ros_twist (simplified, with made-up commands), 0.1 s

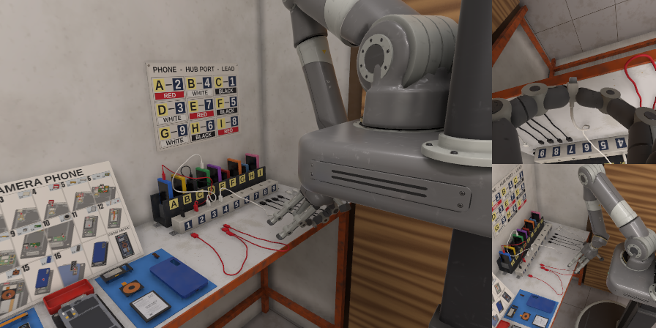R 345 -188 836, 32 -7 -95, 37 93 5, 6, tips 0 -17 157, 30 126 156, 0 12 158, -30 124 158. Base. Camera -108 535 1267, 68 -68 -27, -72 -70 -4

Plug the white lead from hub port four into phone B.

twist: {linear: {x: -0.045, y: 0.005, z: -0.073}, angular: {x: -0.13, y: -0.47, z: 0.53}}
gripper: {position: 0.000}
thumb: {thumb_x: 0.000, thumb_y: 0.000, thumb_z: 0.000}
index: {index_x: 0.000, index_y: 0.000, index_z: 0.000}
middle: {middle_x: 0.000, middle_y: 0.000, middle_z: 0.000}
ring: {ring_x: 0.000, ring_y: 0.000, ring_z: 0.000}
cmd_vel: {linear: {x: 0.000, y: 0.000}, angular: {z: 0.00}}
